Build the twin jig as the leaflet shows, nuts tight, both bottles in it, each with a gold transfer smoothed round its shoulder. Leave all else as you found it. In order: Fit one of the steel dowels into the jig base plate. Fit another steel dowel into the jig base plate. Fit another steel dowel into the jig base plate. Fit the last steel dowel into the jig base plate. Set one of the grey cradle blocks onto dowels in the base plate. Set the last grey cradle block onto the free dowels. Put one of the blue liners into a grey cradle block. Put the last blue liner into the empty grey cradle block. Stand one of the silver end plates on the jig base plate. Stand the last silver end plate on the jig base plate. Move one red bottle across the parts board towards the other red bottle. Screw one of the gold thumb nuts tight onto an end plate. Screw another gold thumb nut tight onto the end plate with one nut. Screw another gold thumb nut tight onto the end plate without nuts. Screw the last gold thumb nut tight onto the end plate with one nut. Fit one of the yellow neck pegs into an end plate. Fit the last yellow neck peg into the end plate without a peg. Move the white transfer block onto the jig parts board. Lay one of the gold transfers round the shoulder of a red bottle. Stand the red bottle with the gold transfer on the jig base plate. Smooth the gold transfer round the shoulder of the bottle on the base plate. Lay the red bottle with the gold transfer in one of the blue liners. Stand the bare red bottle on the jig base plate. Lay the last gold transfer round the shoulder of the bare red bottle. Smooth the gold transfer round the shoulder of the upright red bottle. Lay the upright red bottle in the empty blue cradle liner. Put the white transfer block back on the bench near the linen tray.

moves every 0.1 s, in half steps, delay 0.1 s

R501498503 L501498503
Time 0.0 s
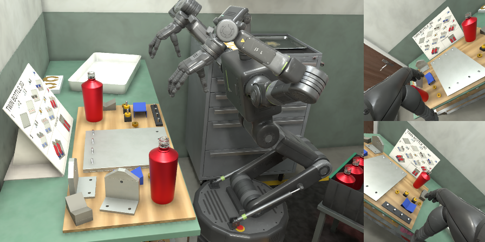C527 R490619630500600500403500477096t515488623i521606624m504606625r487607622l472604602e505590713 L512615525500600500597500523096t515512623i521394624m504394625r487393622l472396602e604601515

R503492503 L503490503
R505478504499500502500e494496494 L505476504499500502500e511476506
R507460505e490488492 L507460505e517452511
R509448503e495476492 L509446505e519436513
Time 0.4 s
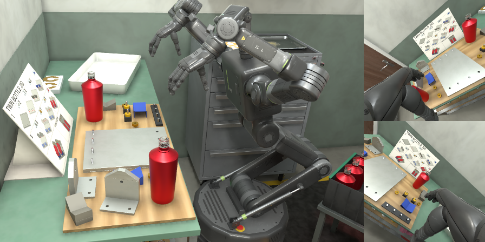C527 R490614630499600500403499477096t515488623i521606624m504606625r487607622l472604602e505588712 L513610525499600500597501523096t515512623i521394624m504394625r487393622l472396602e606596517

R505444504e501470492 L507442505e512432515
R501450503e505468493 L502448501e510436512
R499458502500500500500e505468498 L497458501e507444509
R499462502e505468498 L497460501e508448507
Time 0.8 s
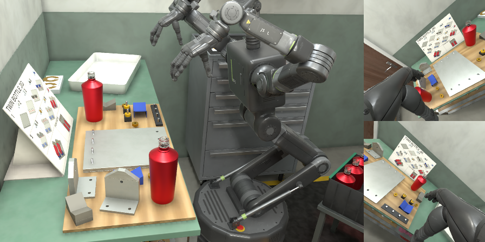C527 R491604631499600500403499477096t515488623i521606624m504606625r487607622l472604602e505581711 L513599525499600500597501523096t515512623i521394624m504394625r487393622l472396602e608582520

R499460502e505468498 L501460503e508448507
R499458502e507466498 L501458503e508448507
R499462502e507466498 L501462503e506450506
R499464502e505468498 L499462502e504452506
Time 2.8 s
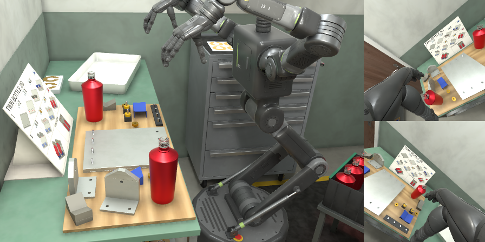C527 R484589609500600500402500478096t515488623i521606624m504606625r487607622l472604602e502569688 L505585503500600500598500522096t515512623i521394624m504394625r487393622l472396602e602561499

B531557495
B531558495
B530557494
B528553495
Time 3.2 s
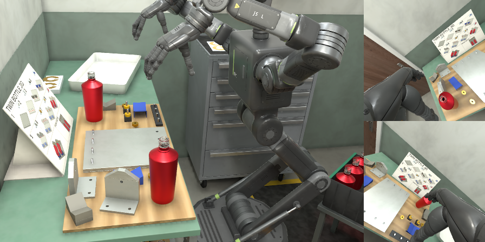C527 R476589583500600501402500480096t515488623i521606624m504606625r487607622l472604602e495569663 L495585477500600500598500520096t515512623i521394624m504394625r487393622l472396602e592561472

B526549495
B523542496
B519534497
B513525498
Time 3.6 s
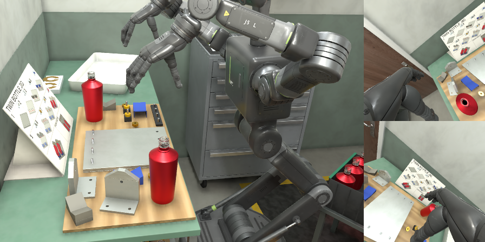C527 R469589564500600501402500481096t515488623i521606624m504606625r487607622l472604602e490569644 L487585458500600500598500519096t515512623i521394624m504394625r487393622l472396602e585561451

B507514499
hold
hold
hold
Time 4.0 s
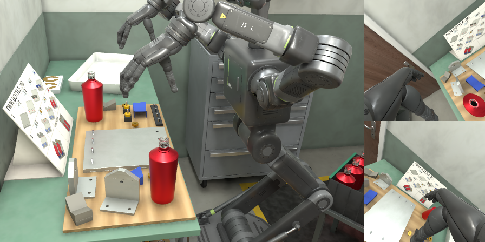C527 R469589561500600500402500481096t515488623i521606624m504606625r487607622l472604602e489569641 L486585455500600500598500519096t515512623i521394624m504394625r487393622l472396602e584560447

hold
hold
hold
hold
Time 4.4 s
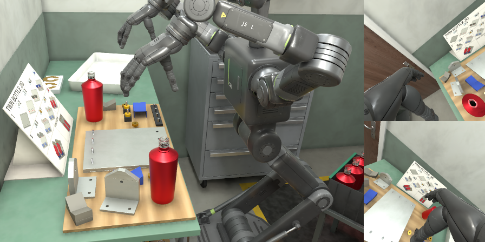C527 R468589560500600501402500481096t515488623i521606624m504606625r487607622l472604602e489569639 L486585454500600500598500519096t515512623i521394624m504394625r487393622l472396602e583561447

hold
hold
hold
hold
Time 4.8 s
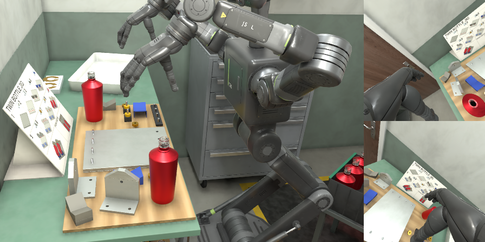C527 R468589561500600500402500481096t515488623i521606624m504606625r487607622l472604602e489569640 L486585455500600500598500519096t515512623i521394624m504394625r487393622l472396602e583561447

hold
R505502498495500496500
R509508493491500490500
R516512486485500484500e498506506
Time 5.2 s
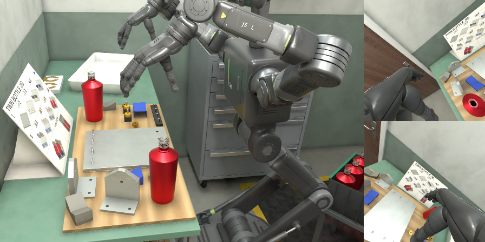C527 R469590559503600497402503481096t515488623i521606624m504606625r487607622l472604602e488570640 L486585454500600500598500519096t515512623i521394624m504394625r487393622l472396602e583561447

R522516480478502477500e500506513
R530518475472504471500e497512514
R539518468469504463500e493520512
R545512463464508453500e493522514
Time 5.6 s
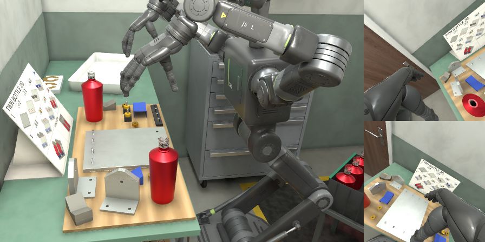C527 R476594553524595479404520481096t515488623i521606624m504606625r487607622l472604602e487572642 L486585455500600500598500519096t515512623i521394624m504394625r487393622l472396602e583561447

R550506461458512444500e493524519
R557494461455516437500e494528523
R559482462456520427500e494528521
R553466464455524418500e494534523
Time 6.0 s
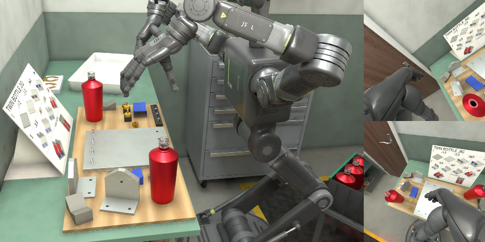C527 R489592543557565449419555480096t515488623i521606624m504606625r487607622l472604602e486578646 L486585455500600500598500519096t515512623i521394624m504394625r487393622l472396602e583561447

R546450468456530410500e495536526
R533436474458534398500e497538531
R513422481462536388500e498538529
R488416491466536383500e499540527
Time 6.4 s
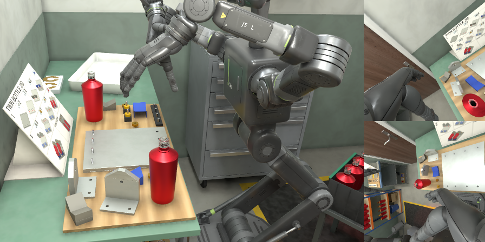C527 R496577535564498423468590472096t515488623i521606624m504606625r487607622l472604602e485585652 L486585455500600500598500519096t515512623i521394624m504394625r487393622l472396602e584561447

R463414502469536374500e499542532
R438422512471536368500e504540531
R411432521475534363500e505540532
R391452531478530362500e507540532
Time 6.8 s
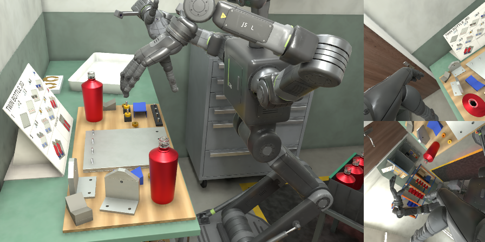C527 R482559536510443418543576452096t515488623i521606624m504606625r487607622l472604602e486593658 L486585454500600500598500519096t515512623i521394624m504394625r487393622l472396602e584561447

R377480540478528360500e508542531
R372508547478526360500e510542531
R373532552480524361500
R378558554479522365500
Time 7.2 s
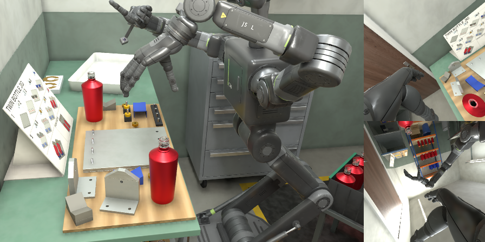C527 R452560545439460431575500434096t515488623i521606624m504606625r487607622l472604602e488600665 L486585455500600500598500519096t515512623i521394624m504394625r487393622l472396602e583561447

R392578557479522371500
R409596556479522375500
R429604555481520382500
R449608552482520391500
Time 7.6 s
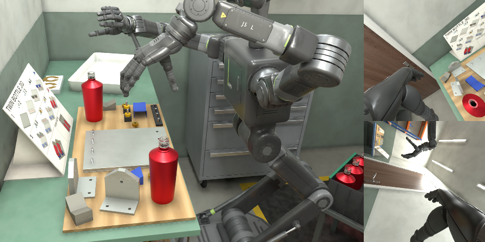C527 R431582557420521444532436430096t515488623i521606624m504606625r487607622l472604602e491606670 L486585455500600500598500519096t515512623i521394624m504394625r487393622l472396602e583561447

R466606547483520400500
R481602542485520407500e512524515
R493594538486518416500
R503582533490516428500
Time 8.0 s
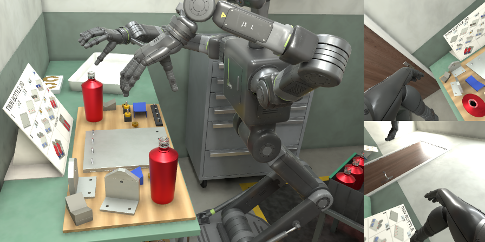C527 R427606566443565449472427438096t515488623i521606624m504606625r487607622l472604602e494611674 L486585455500600500598500519096t515512623i521394624m504394625r487393622l472396602e583561447

R509568529492514440500
R511554523494512451500
R510542519495510462500
R510530512497508473500
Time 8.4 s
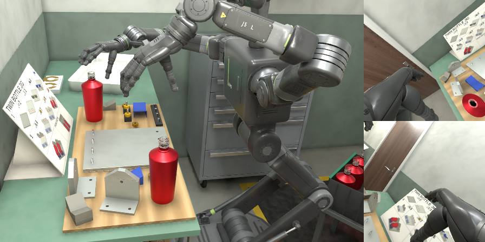C527 R429619571466580450441440445096t515488623i521606624m504606625r487607622l472604602e496613676 L486585455500600500598500519096t515512623i521394624m504394625r487393622l472396602e583561447

R508516507499504485500
R503504503
hold
hold
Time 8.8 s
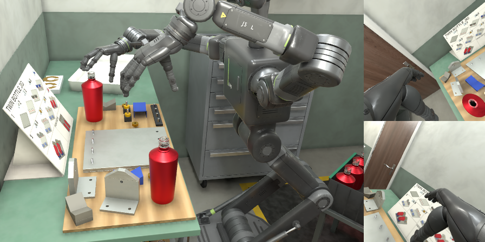C527 R430622572471582450436444447096t515488623i521606624m504606625r487607622l472604602e496613677 L486585455500600500598500519096t515512623i521394624m504394625r487393622l472396602e583561447

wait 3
R501496503
R503494503
hold
R502498501498500499500
hold
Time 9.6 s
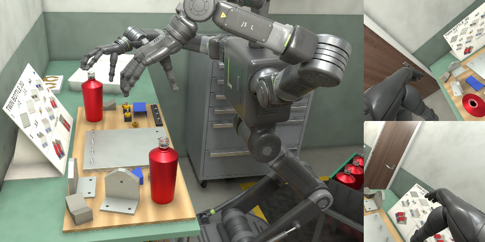C527 R430621572471581450436444447096t515488623i521606624m504606625r487607622l472604602e497613677 L486585455500600500598500519096t515512623i521394624m504394625r487393622l472396602e583561447

hold
L503498499
L505498493501498503500
L509500482501496503500
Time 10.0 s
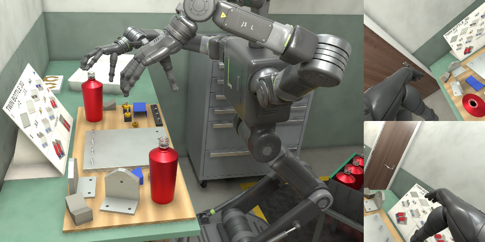C527 R430621572471581449436444447096t515488623i521606624m504606625r487607622l472604602e497613677 L486585454500600500598500519096t515512623i521394624m504394625r487393622l472396602e584562447

L515502471502496505500e520512492
L518502462504494508500e529514491
L522506457503492510500e532522488
L525512449505492510500e533532486
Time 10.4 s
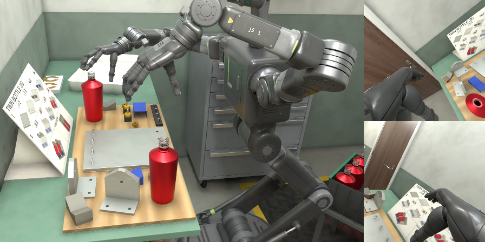C527 R430621572471581449436444447096t515488623i521606624m504606625r487607622l472604602e497613677 L489586447495600502597504523096t515512623i521394624m504394625r487393622l472396602e589565445

R501498503 L524516445507492511500e533540484
L523522442509492512500e534546483
L520530445509492512500e532548482
L516538450509494512500e528558481
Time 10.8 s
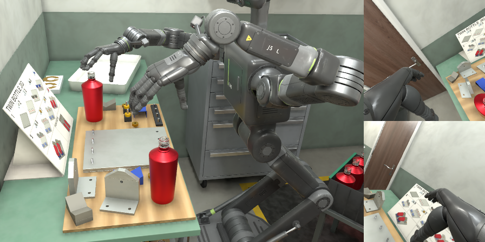C527 R430621572471581449436444447096t515488623i521606624m504606625r487607622l472604602e497613677 L493590436487599507595511529096t515512623i521394624m504394625r487393622l472396602e596575441

L511546459510496514500e523566478
L501552468510500514500e516570480
L488554481510502514500e502566482
L477556494509506512500e492570482
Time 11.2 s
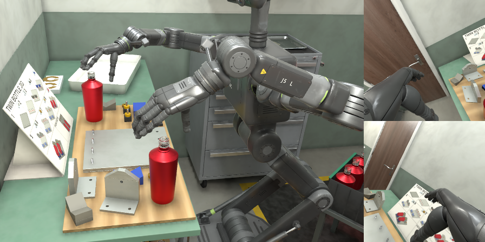C527 R431621572471581449436444447096t515488623i521606624m504606625r487607622l472604602e497613677 L494601427476596514593518532096t515512623i521394624m504394625r487393622l472396602e600589437

L464554510509510512500e481570482
L453550523506512513500e472568483
L443544539504516512500e462560486
L437536551502518513500
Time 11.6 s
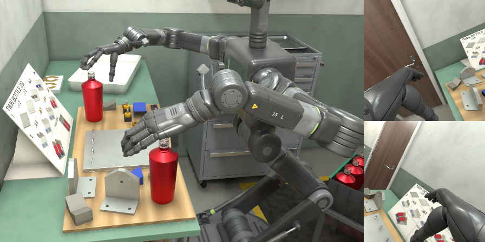C527 R431621572471581449436444447096t515488623i521606624m504606625r487607622l472604602e497613677 L485612430469592522593525526096t515512623i521394624m504394625r487393622l472396602e594603433

Re498500499 L433530563500520513500e448544492
L432518571498522512500e441534493
L432506582493522512500e437522496
L438502584491522512500e441514500
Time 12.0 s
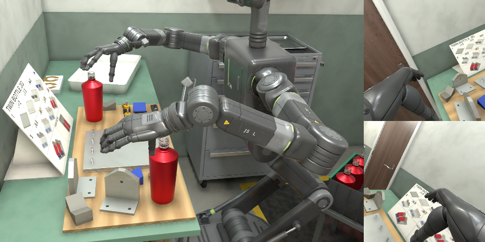C527 R430621572471581449436444447096t515488623i521606624m504606625r487607622l472604602e497613677 L470618444465590527594533511096t515512623i521394624m504394625r487393622l472396602e581611432

L444496584490522511500e440502502
L449490582490522511500e441498504
L457486578488520510500e445492505
L463486572488518510500e453488506
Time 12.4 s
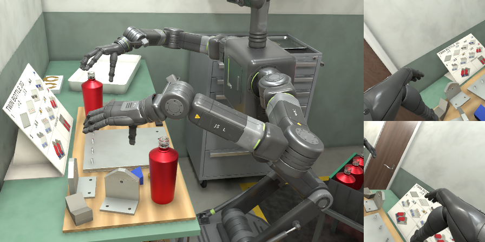C527 R430621572471581449436444447096t515488623i521606624m504606625r487607622l472604602e497612677 L458617461462589526591541494096t515512623i521394624m504394625r487393622l472396602e569611433

L470488564488514509500e459486506
L476486553491512507500e466486507
L484488543492510505500e470486506
L488490532494508506500e479488505
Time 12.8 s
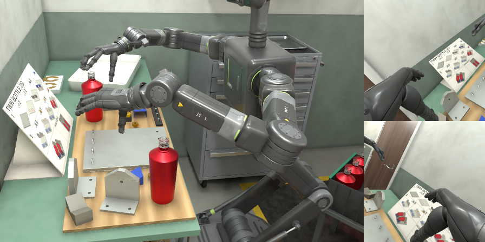C527 R430621572471581449436444447096t515488623i521606624m504606625r487607622l472604602e497613677 L452615473460589522587544481096t515512623i521394624m504394625r487393622l472396602e562608434

L494494523494506504500e486492503
L498494512
hold
L501496503
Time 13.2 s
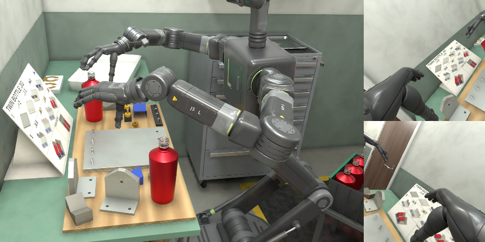C527 R430621572471581449436444447096t515488623i521606624m504606625r487607622l472604602e497613677 L450614477459589521586546476096t515512623i521394624m504394625r487393622l472396602e560607434

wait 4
L504496501
hold
L504496501
hold
hold
hold
Rm500497500
Ri498500500m500480498r500487501l500497502
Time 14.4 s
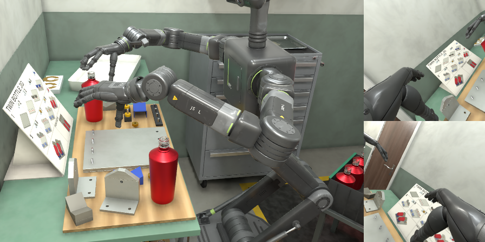C527 R430621572471581449436444447096t515488623i521606624m504606625r487607622l472604602e497613677 L450614477459589521586546476096t515512623i521394624m504394625r487393622l472396602e560607434

Ri496500500m500453483r500460494l502476507
Ri495500500m502445459r502440468l506444494
Rm503462455r503451451l507440465
Ri498500500m502486469r503477455l504464454
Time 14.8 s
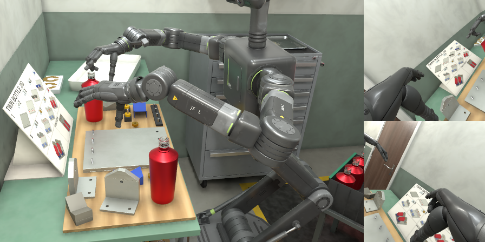C527 R430621572471581449436444447073t515488623i516605624m506546587r489544591l477547595e497613677 L450614477459589521586546476096t515512623i521394624m504394625r487393622l472396602e560607434

Rl501493468
Rm500500496r500500492l500501486
Rt500501500i500499500r500500497
R511502506504498499500t500506502i500493502
